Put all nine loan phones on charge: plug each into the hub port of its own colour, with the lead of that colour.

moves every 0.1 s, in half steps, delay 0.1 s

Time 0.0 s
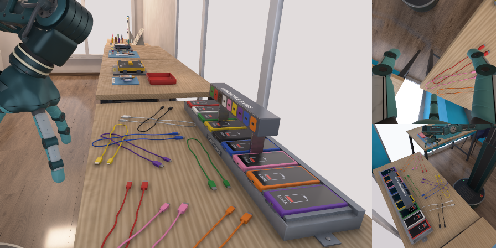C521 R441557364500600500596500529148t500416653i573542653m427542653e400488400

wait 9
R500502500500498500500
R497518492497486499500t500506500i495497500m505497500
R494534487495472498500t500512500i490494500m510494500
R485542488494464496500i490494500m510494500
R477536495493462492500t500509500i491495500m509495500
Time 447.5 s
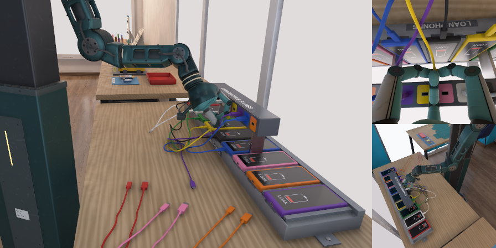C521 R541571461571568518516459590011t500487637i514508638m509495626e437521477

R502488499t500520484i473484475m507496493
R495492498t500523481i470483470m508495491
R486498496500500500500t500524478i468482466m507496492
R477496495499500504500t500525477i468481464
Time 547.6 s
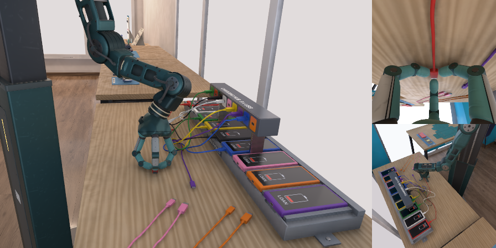C521 R488598424505592461592480466019t500483636i516509636m485509637e446521472

Rt500498500i501500500m505497500
Rm505497499
Rt500498499i500500499m505497499
R500502500m505497500
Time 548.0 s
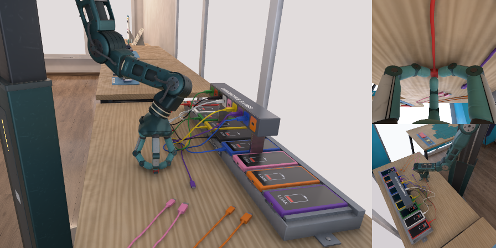C521 R488598424505592461592481466016t500481637i516509637m490506636e446521471

R500504500504500501500
R500504500508500499500m504498501
R499506503506500500500t500503499i497498498m502499499
Rt500507497i492495495m506496495
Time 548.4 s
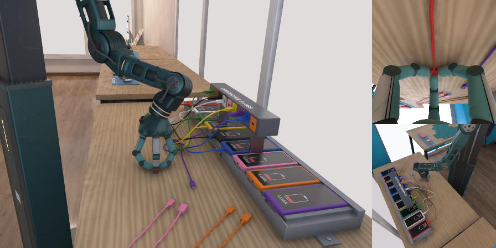C521 R488597424505593464592481465013t500481636i516509636m494503636e447521471

Rt500511494i487492491m510494491
R499506503t500511493i486492490m511494491
Rt500512493i485491490
Rm503498498
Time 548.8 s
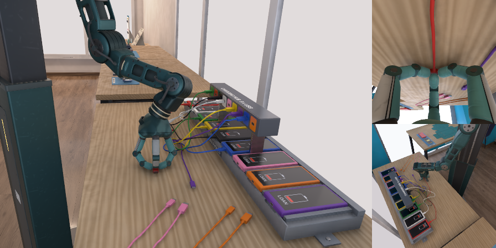C521 R488598424505593464592482465010t500483636i515509636m504498627e447521471

Rm501500501
Ri485491489
hold
R500502500
R500498500
R500494500
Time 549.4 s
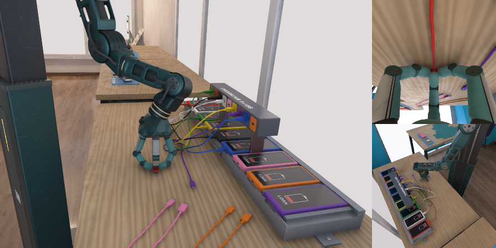C521 R488598424505593464592482465010t500483637i515509636m505497627e447521471

R500488500t500510493i486492491m499501501
R498484501t500506495i491495494m495503504
R500482500t500505496i492496495m494504505
R500486500
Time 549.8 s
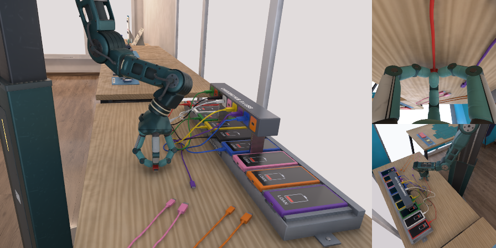C521 R488595425505593464592482465008t500483637i515509637m502499630e446521471

R500490500
Rt500507495i491495494m501500499
Rt500508495i490495493m503499498
Rt500508494i489494492m503498497
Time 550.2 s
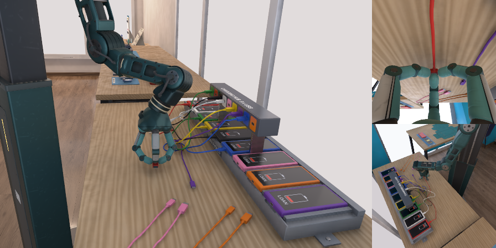C521 R488594425505593464592482465007t500483637i515509637m501500631e446521471

Rt500507496i490495494m500500501
R501498502500498500500t500506496i491496494
R500490511498484501500t500507495i490495493m499501501
R499480522498468501500i490495493
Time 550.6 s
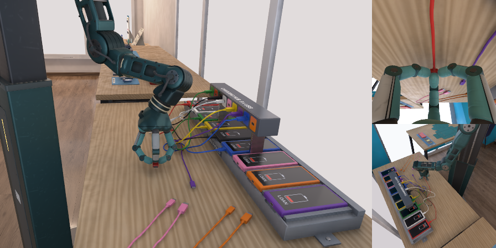C521 R488593425506593464593482469008t500483637i515509637m501499631e445522472

R497468533496450499500t500509494i488494491m502499498
R496460542495436498500t500508494i489494492m501500499
R492462551494428496500i489494492
R490466556496426495500t500509494i487493491m501499499
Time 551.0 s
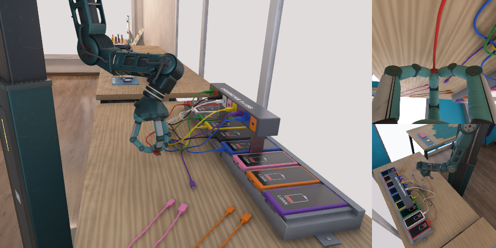C521 R488586434522592468597480511008t500483637i515509637m502499629e431525481

R488472562499426496500t500511492i485492489m503498497
R486478564499424498500t500509494i487493491m501499499
R486480564499424498500t500507495i490495493m498501502
R485480567502426499500i490495493
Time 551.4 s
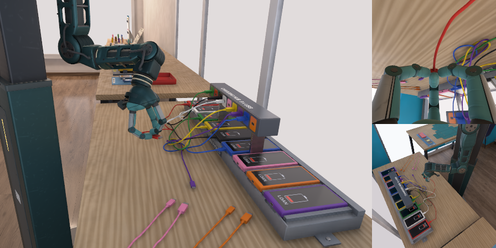C521 R485580447538591484577479560009t500483637i515509637m504498628e414524487

R486480570504426499500i490495493
R487478577504426501500i490495493
R488476587506432504500
R489476595507440508500
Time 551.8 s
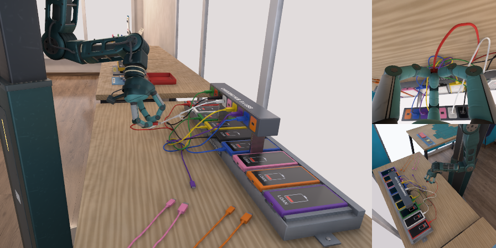C521 R482575464539592507537478590008t500483637i515509637m501499630e402522488

R492474598507448508500t500509494i488494491m502499498
R496468597506456506500t500510493i486493490m503498497
R511456592506468498500t500511492i484492488m505497495
R527446584505480490500t500513491i482491486m505497495
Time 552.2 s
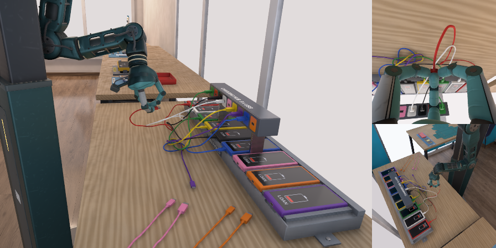C521 R482568485531593521508475597010t500483637i515509637m504498628e400522481

R543438568502494482500t500514489i481490484m505497495
R556438552501504478500t500515489i480490483
R571444534502510480500t500513490i481491485m500500501
R582456518501514485500t500510493i486493490m495503505
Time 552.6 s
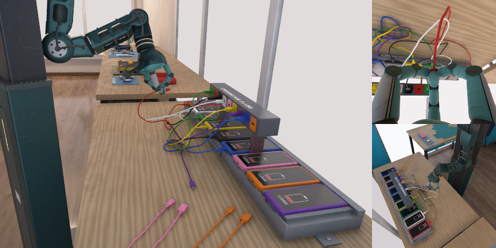C521 R493556496544587522504474596013t500483637i515509637m508495624e411524479

R589468499499516492500t500507495i489495493m492505508
R592478489499518498500i489495493
R590484485500518500500i489495493m496502503
R586486485500516500500i489496493
